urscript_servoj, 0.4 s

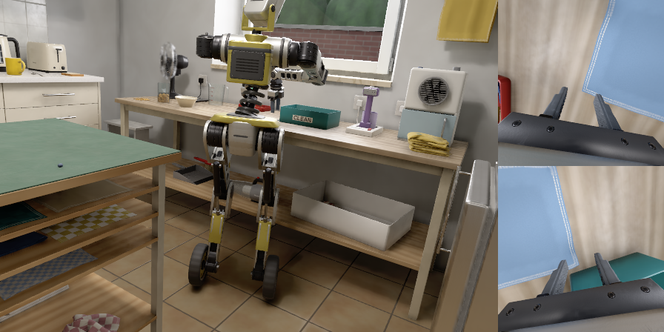R joints 71 16 -81 73 59 -83 -10, 551 -63 844, 23 -4 -97, 90 -38 23, 50. L joints 92 11 -122 51 -66 53 102, 614 93 843, 18 -15 -97, -90 36 -23, 50. Torso joints 398. Base. Camera -1634 -275 1121, 95 15 -28, 18 -98 8
servoj([1.2440, 0.2739, -1.4117, 1.2776, 1.0339, -1.4464, -0.1811]) # right
rq_move(139) # right
servoj([1.6023, 0.1959, -2.1276, 0.8921, -1.1491, 0.9332, 1.7733]) # left
rq_move(139) # left
set_torso([0.398])
set_base([0.000, 0.000, 0.0000])

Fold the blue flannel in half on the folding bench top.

servoj([1.2505, 0.2595, -1.3848, 1.3318, 1.1070, -1.5473, -0.1428]) # right
rq_move(86) # right
servoj([1.6978, 0.2331, -2.1966, 1.0563, -1.1402, 0.9923, 1.8653]) # left
rq_move(86) # left
set_base([0.000, 0.000, 0.0001])
